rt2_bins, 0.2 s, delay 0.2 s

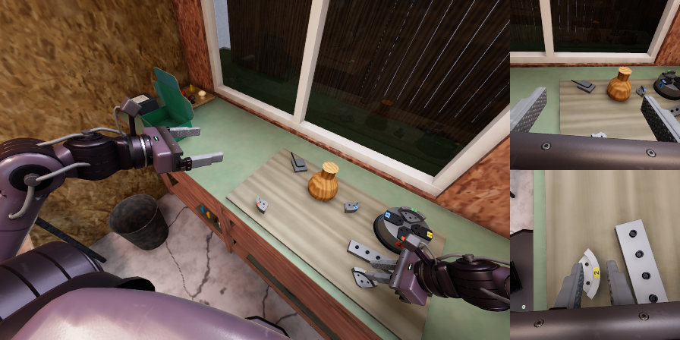R 391 -206 70, 17 49 -86, 94 -34 0, 26. L 421 271 337, 79 -53 -31, -55 -84 4, 110. Base. Camera 127 29 638, 63 25 -74, 37 -93 0

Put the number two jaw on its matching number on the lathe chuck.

0 128 128 127 128 128 128 195 128 128 128 128 128 128 0 128 128 128
